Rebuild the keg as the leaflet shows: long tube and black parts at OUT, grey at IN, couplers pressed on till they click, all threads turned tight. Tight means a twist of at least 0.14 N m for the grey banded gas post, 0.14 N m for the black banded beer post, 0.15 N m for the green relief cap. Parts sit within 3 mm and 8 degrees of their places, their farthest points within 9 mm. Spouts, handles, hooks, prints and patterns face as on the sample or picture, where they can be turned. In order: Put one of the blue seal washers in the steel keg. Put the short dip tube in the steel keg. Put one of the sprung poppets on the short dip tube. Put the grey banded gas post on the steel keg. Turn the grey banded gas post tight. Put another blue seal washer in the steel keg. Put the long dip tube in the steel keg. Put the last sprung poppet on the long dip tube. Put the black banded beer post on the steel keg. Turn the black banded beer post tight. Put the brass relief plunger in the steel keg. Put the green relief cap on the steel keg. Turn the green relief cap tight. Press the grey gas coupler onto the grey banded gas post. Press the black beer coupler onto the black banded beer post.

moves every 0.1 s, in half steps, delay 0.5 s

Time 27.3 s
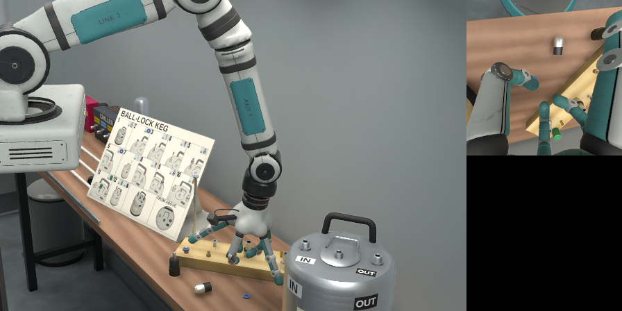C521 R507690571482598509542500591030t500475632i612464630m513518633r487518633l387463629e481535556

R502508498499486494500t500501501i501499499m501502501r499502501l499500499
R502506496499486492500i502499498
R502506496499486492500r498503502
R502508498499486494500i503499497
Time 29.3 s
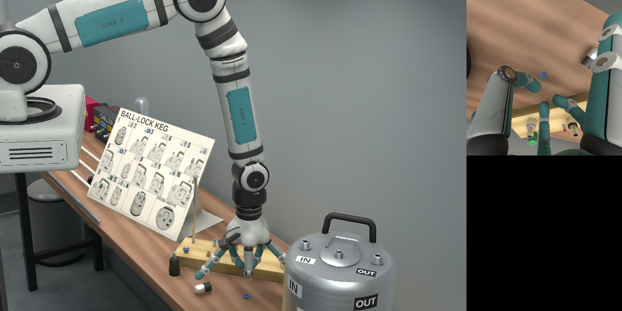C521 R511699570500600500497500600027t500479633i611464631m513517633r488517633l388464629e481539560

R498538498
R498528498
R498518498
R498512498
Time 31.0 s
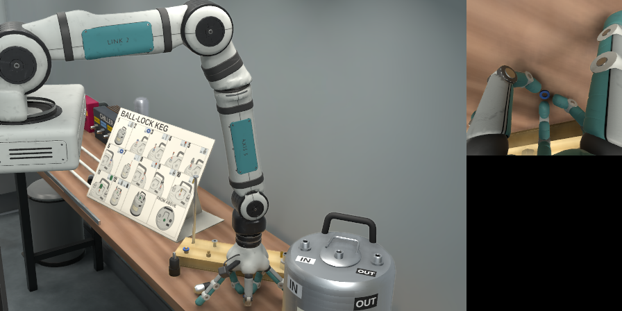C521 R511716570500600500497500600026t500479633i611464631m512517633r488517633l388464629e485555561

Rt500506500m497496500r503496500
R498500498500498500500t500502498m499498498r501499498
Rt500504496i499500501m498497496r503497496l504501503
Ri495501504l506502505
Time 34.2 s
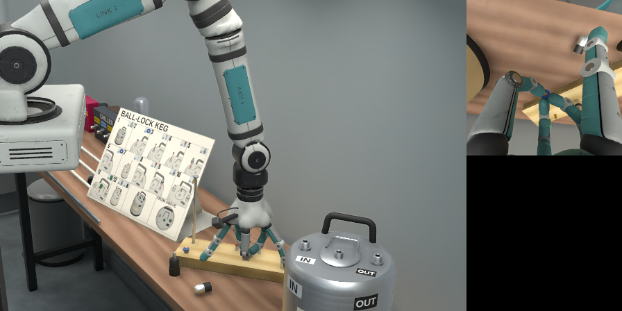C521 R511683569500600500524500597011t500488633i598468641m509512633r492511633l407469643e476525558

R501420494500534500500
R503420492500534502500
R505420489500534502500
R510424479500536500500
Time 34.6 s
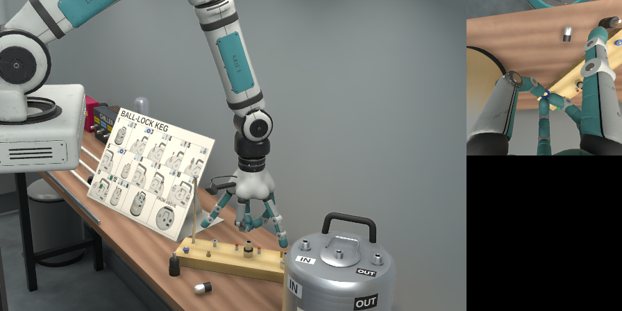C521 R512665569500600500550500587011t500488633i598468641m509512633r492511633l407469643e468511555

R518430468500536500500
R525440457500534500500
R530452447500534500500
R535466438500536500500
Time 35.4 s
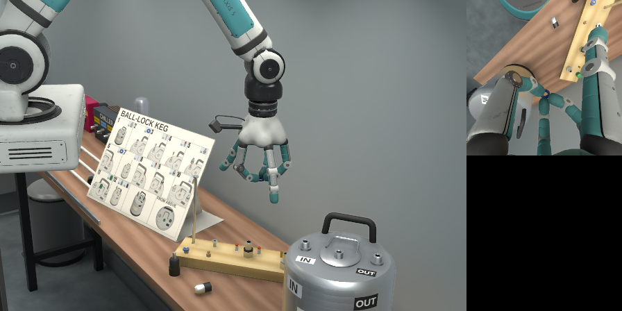C521 R518634558500600500588500548011t500488633i598468641m509512633r492511633l407469643e452495545

R536502434498534500500m497498498r504498497
R533502441498530500500
R528502451500524500500
R521502460500520498500
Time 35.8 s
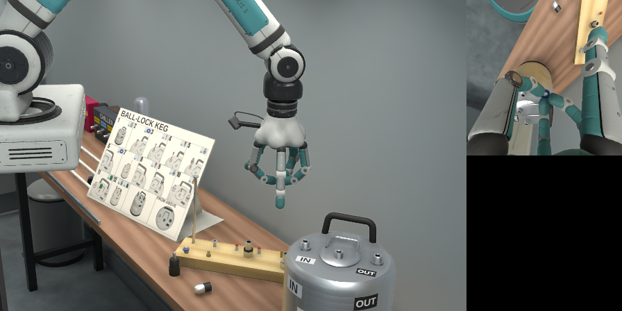C521 R527632543500600500598500522011t500488633i598468641m509512633r492511633l407469643e456497538

R515500470498516498500
R510498479498510500500
R503500488500506500500
hold
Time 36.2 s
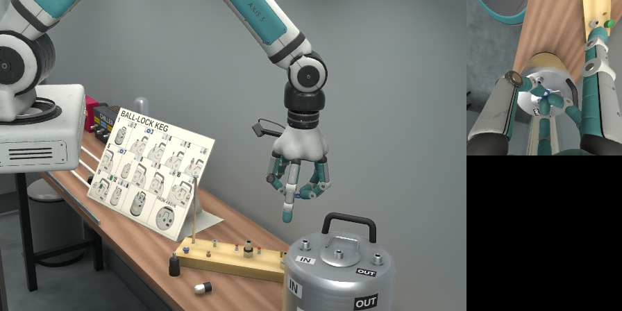C521 R535633529499600500600501497011t500488633i598468641m508512633r493512633l407469643e461501532

R498498498
hold
Rm498496498r502496498
R498506500
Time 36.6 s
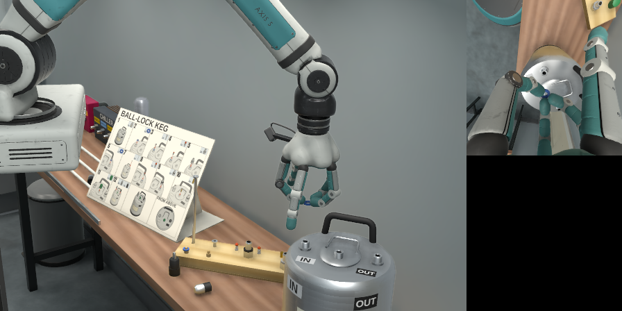C521 R538633525499600500599501490011t500488633i598468641m508512633r493512633l407469643e462502530

R498524500
R498542500
R498554498
R496556498
R496548498
R498536500
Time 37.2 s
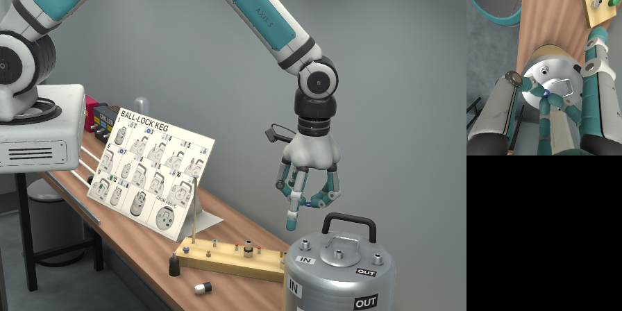C521 R538636525500600500599500489011t500488633i598468641m508512633r493512633l407469643e463503530

R498526500
R498520500
R498514500
hold
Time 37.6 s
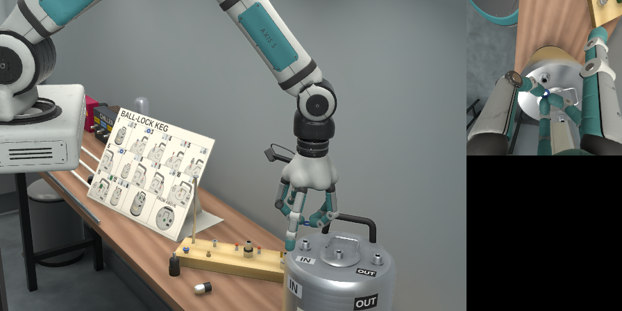C521 R538646525499600500599501490011t500488633i598468641m508512633r493512633l407469643e469510530

R498500498
hold
hold
Rt500503498i503499498m499497498r501497498
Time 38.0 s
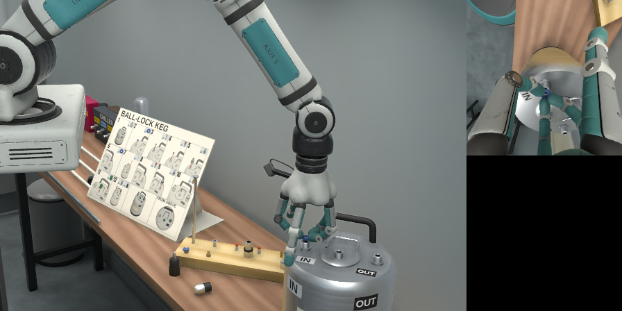C521 R538652525500600500599500490011t500488633i598468641m508512633r493512633l407469643e471513530

Rt500501499i501500499m500499499r500499499
Rt500499500i501500500m500501500r500501500
hold
Rt500498500m501501500r499501500
Rt500496500i507497495m503503500r497503500l491497495
Rt500493500i510497492m504505500r495505500l486496491
Rt500494500i511496491l485496490
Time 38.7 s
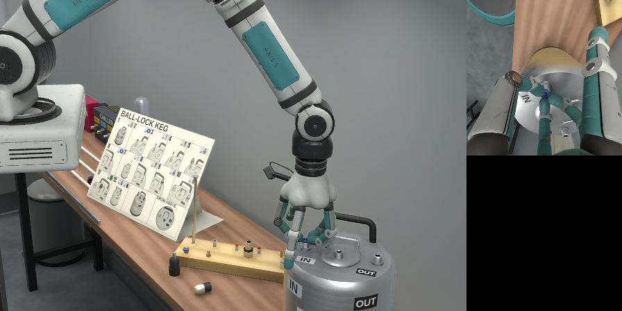C521 R538653525500600500599500490011t500488633i597468642m508512633r492512633l407469643e472513530

Ri508498493m502502500r498503500l489497492
Ri507498494l494498495
Ri506498494l497499497
Ri504499496m500500499
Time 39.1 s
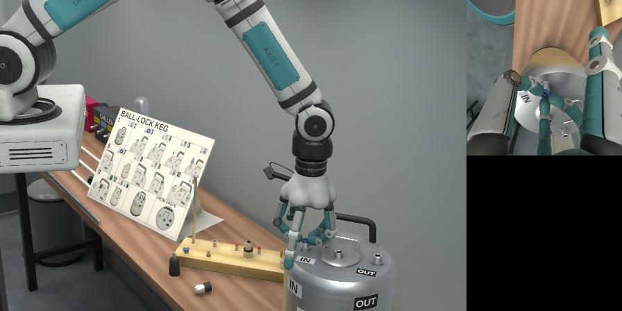C521 R538653525500600500599500490017t500484633i602467639m510514633r491514633l402468640e472513530

Ri504499496l497499497
Ri502499498
hold
hold
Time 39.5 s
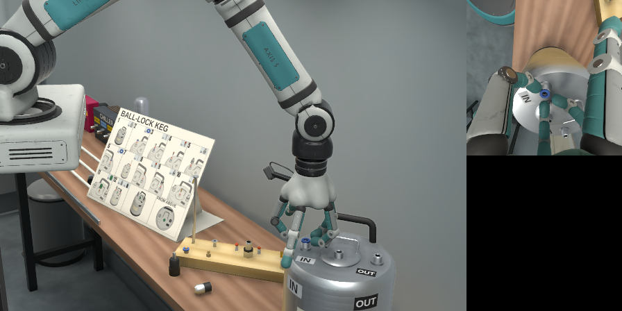C521 R538653525500600500599500490026t500480633i609465633m512517633r488517633l389464631e472513530

Ri504499496
hold
hold
Ri502499498
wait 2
R498482500i504499496
R498466500
R496452500
R496444500
R498434498
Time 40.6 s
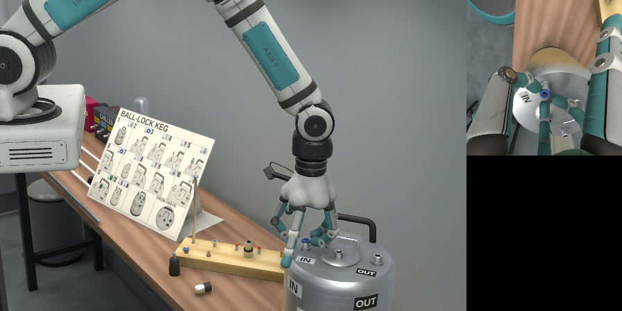C521 R538653525500600500599500490026t500479633i610464632m512517632r488517633l388464630e472513530

R498428498
R498442500
R498462500
R500482498
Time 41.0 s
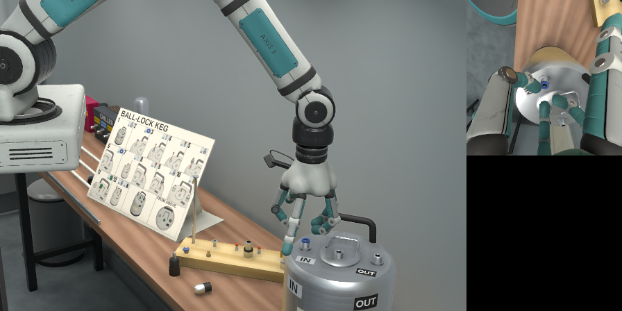C521 R537643525500600500599500490026t500479633i610465632m512517632r488517633l388464630e467507530

hold
hold
R498498500
hold
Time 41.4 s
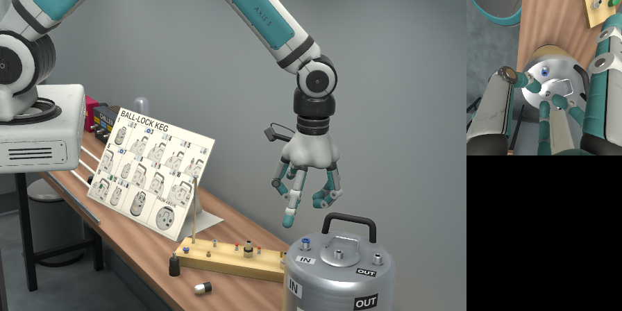C521 R537631525500600500599500490026t500479633i610465632m512517632r488517633l388464630e461501530

hold
hold
R496498500
hold
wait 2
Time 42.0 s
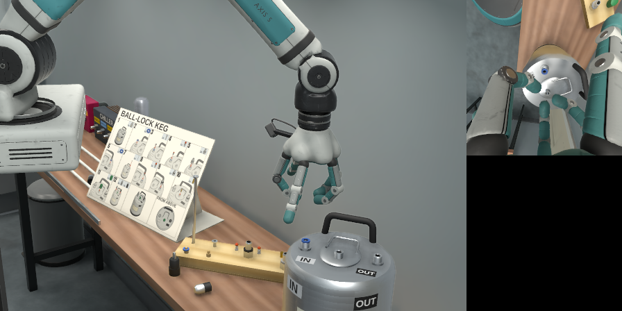C521 R538631525500600500599500490026t500479633i610465632m512517632r488517633l388464630e461501530

Rt500497502i502499498m502502503r498502502l499500499
Rt500482511i496501503m510514512r490514511l506502505
Rt500463516i486504510m525534517r475534517l516505511
Rt500444511i479507512m532544512r468543512l522507513
Rt500451503i483506509m528539503r471539503l518505509
Rt500468497m519526496r481526496
hold
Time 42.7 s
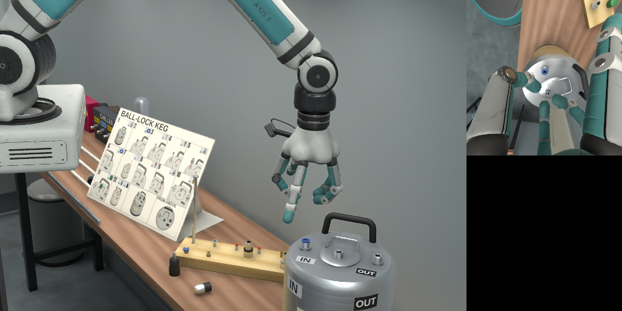C521 R537631525500600500599500490035t500474637i609465633m515521637r485521637l391465632e461501530

Ri499500500m504506498
hold
R496500504500498498500t500508500i496501500m498497500r502497500l503501500
R493506511499494494500t500512500i493502500m495493500r504494500l507503500
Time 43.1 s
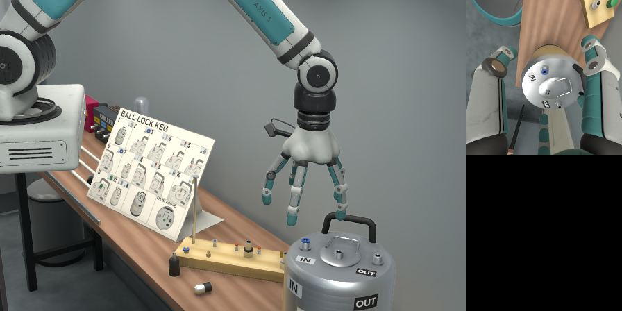C521 R537631525500600500599500490152t500415648i587472646m549567649r451567649l414472646e461501530

R488510519499490488500t500512500i491503500m494491500r506492500l509503500
R483514526500488484500t500508500i491503500m494491500r506492500l510503500
R479518530500486482500t500505500i491503500m494492500r506492500l510503500
R480520534498484480500t500504500i490503500m494491500r506491500l510503500
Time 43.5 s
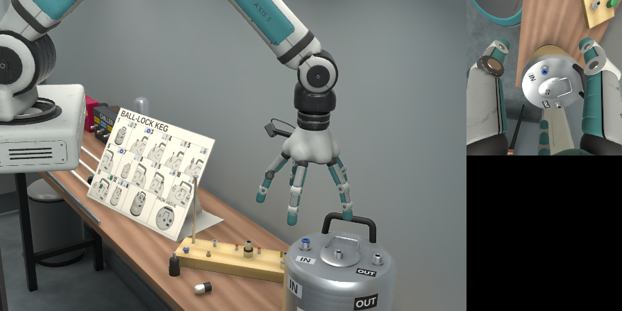C521 R537631526500600500600500490158t500412647i585473647m552572647r448572647l416472647e460501531

R478522536498484480500t500504500i490503500m493491500r507491500l510504500
R478520536498484478500t500505500i490503500m493491500r507491500l510504500
R478520536498484478500t500506500i489503500m493491500r507491500l511504500
R478522536498484478500t500507500i489503500m493491500r507491500l511503500
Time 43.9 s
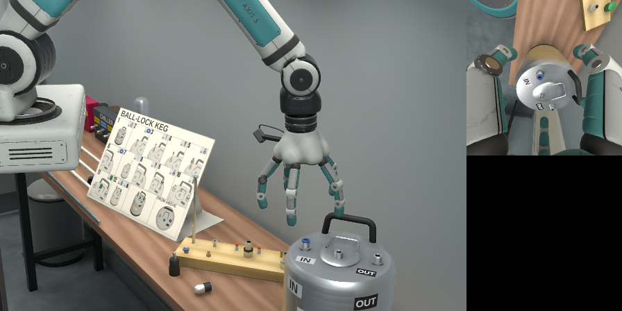C521 R535634531511599500599489499134t500426647i573476647m544561647r455561647l428476647e457498533

R478522536500484478500t500508500i489504500m493491500r507491500l511503500
R476522538500482478500t500509500i490504500m493490500r507490500l511503500
R476522538498482478500t500509500i489504500m493490500r507490500l511504500
R478524538498484478500t500508500i489504500m493490500r507490500l511504500
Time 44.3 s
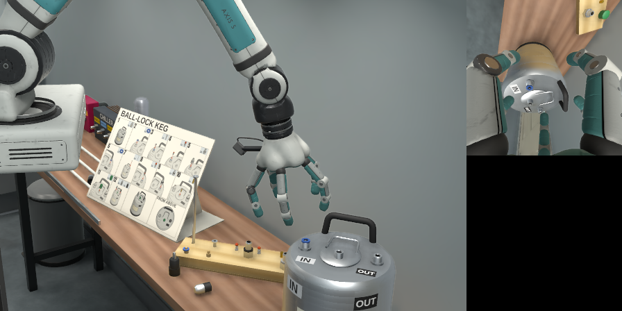C521 R531639540528596500595472512112t500432647i561480647m536550647r464550647l440481647e455496537

R478524538500484478500t500509500i489503500m493490500r507490500l511504500
R478524538500482478500t500510500i489503500m493491500r507490500l511504500
R475524542500482480500t500511500i489503500m493491500r507491500l511504500
R473526545500482482500t500511500i489504500m493490500r507491500l512504500
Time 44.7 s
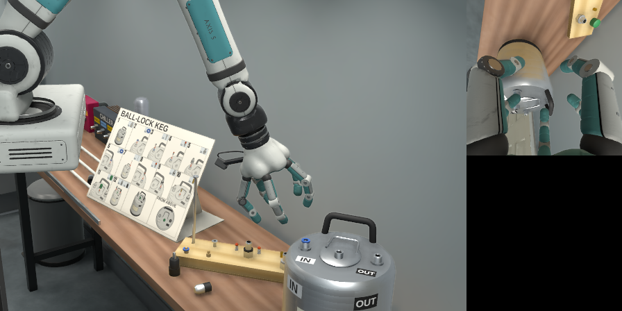C521 R526644548543590504587457524086t500442647i548485647m528539647r472539647l453485647e455496540

R470532549498478484500t500511500i488504500m493490500r507491500l512504500
R470534553495476487500t500511499i489504499m497495499r503495499l506502499
R470534555495476493500t500511499i494502499m497496499r503495499l506502499
R469534557494476497500t500511500i496501500
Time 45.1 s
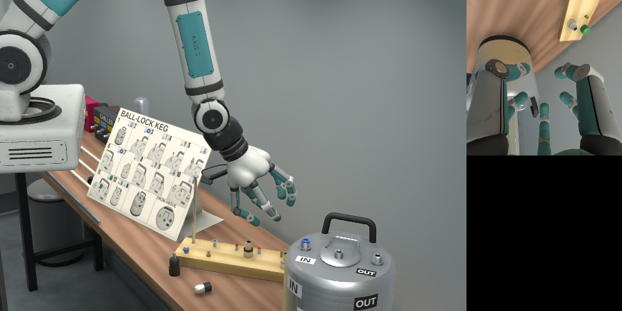C521 R522650558557582511575444535060t500454647i535488647m520528647r480528647l466489647e459501546

R470534555494476501500t500508500i499500500m500499500r500499500l501500500
R472532553491476507500t500504498i490503496m495492497r505493497l509502497
R474530551491476511500t500501500i499501500m500499500r500499500l501500500
R477526546488480515500t500501500i500501500
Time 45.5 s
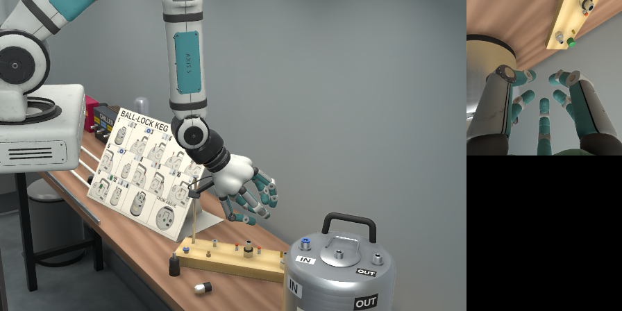C521 R516657570561577518562439549037t500468646i523493647m514519647r486520646l476493647e465508554

R479522540488482517500t500508497i492503496m495494496r505493496l508503496
R480520538488482519500t500500501i502499501m501502501r500501501l499500501
R482520538488482519500t500499500i501499500m500501500r500501500l499500500
R482520538488484517500t500505498i494502497m496494497r504495497l507502497
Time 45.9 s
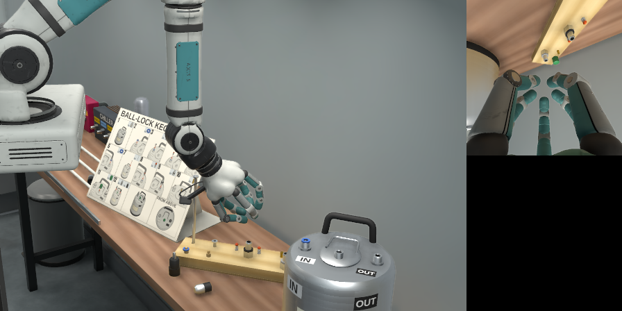C521 R509666584552582524554447565026t500476646i518494646m511515645r488516645l481494645e466513563

R482520536488484517500t500501500i503499501m502502501r498503501l497499501
R482520536486484519500t500499501
R482520536486482519500t500497502
R482520536488482517500
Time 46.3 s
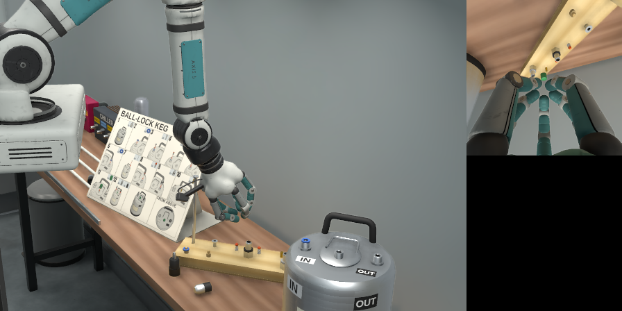C521 R505671593538590521550461577024t500478646i518494645m511515645r489515645l482494645e464515569

R482520536488484517500
R482520536486484517500
R482518536486484517500
R482518532488484515500
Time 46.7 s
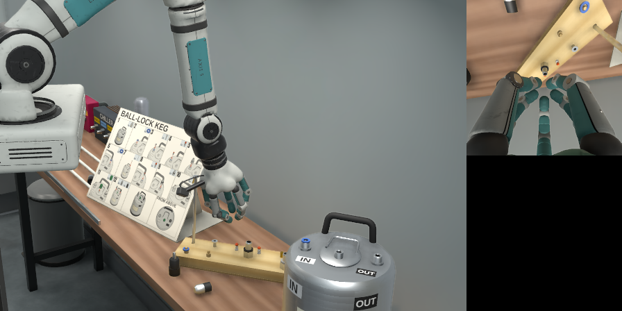C521 R501676601524596516545474586025t500479646i519494646m512516646r488517646l481494646e463518575

R487516529490488513500
R487514523493490511500
R490510517493492507500
R492504513495494506500
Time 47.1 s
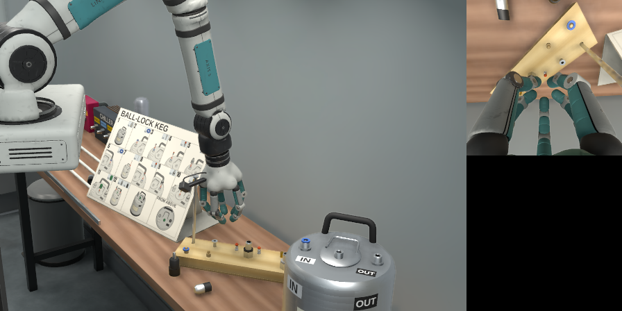C521 R496682610509599506535491593027t500478646i520494646m513517646r487518646l480493646e462523582

R495502508498496504500
hold
hold
hold
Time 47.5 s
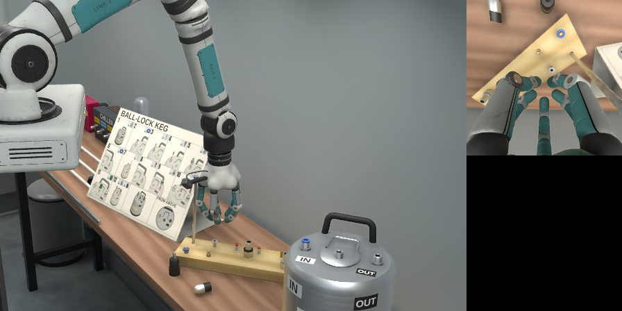C521 R494685614502600501529499596027t500478646i520494646m513517646r487518646l480493646e462528587

hold
hold
hold
hold
R496516498502500502500
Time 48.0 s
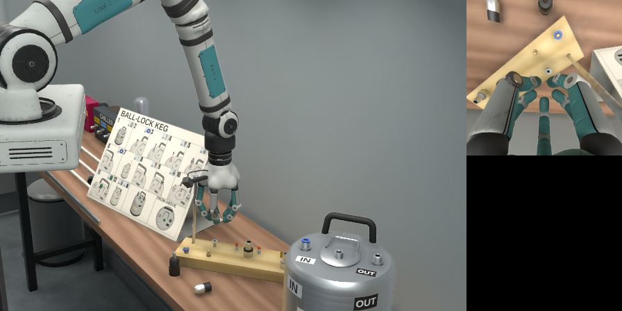C521 R494685616500600500527500596027t500478646i520494646m513517646r487518646l480493646e462530588

R492536499503500506500
R490552501503500508500
R490556503503500508500
R492552501
R494544499
R494532497
R496520498
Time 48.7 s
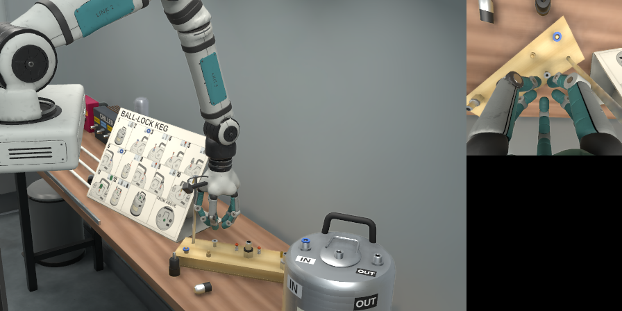C521 R492693616496600501527500596027t500478646i520494646m513517646r487518646l480493646e464536589

R498508498
hold
R498498498
hold
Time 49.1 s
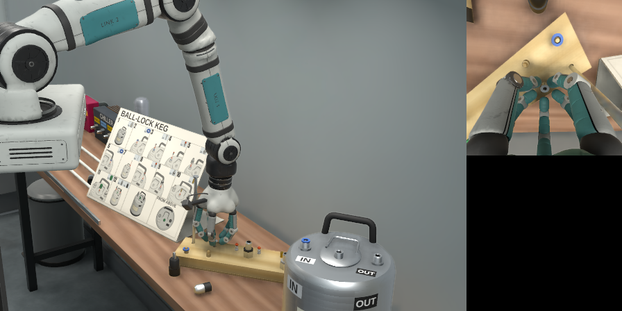C521 R491703616494600502527500596027t500478646i520494646m513517646r487518646l480493646e466545590

Rt500501500i499500500m499500500r500500501l501500500
Rt500505500i496501500m497497500r502497500l504501500
Rr503496500
Rt500505500i496501500m498497500r503496500l504501500
Rt500505500i496501500m498496500r503496500l504502500
Rt500504500i496501500m498496500r503496500l504502500
Rt500505500i496502500m497496500r503496500l504502500
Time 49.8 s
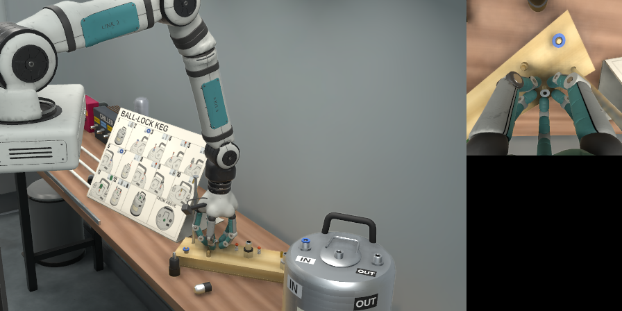C521 R491704616494600502527500596023t500481646i518494646m511516646r488516647l482494646e467547591

Ri496502500m497496500r503496500l505501500
Rt500501499i498501499m498498499r502498498l502500499
Rt500504497i494502496m496494495r504494495l506502496
Rt500506496i492502495m495493494r506492494l507503495
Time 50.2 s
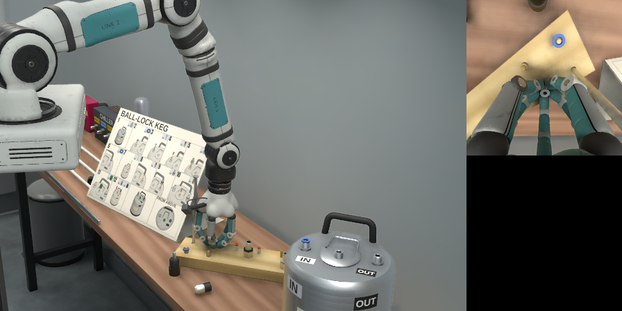C521 R491704616494600502527500596014t500486647i515495646m509512647r491512647l485495646e467547591

Rr505493495
Ri493502496m496495497
Rt500503499i497502498m498498499r502497498l502501499
hold
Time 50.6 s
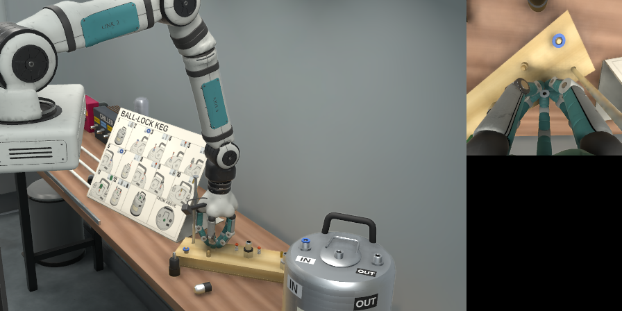C521 R491704616494600502527500596009t500488646i512496646m508510646r493510646l488496646e467547591

R498496498
R498482498
R498464500
R500454498
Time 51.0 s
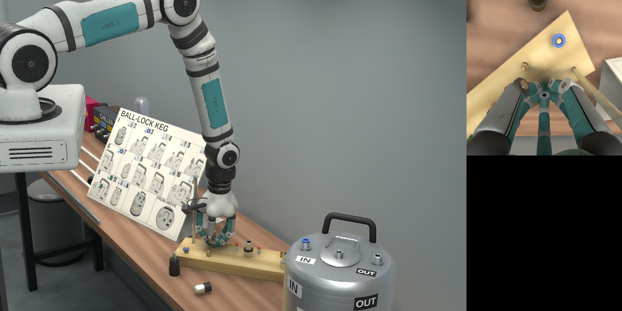C521 R491704616494600502527500596005t500490645i510496645m507509645r494509645l490497645e467547591

R502452496
R509440491499500494500
R518428480495500487500
R527430457
